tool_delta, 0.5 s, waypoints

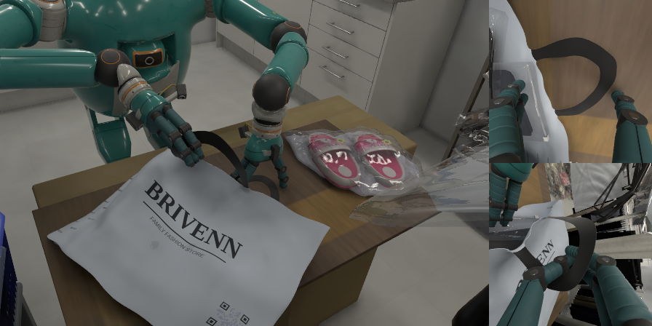R -70 433 584, 70 42 -58, 15 -88 -46, 0, tips 0 0 144, 12 0 145, -12 -1 146. L 65 596 685, -3 99 -10, 83 9 56, 126, tips 0 73 146, 12 -75 146, -12 -74 147. Camera 618, 3 60 80, 100 -6 0

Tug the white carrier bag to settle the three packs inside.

R499500501t500523484i500482489m500480488 L504492508501502509487t500493502i500506502m500500500
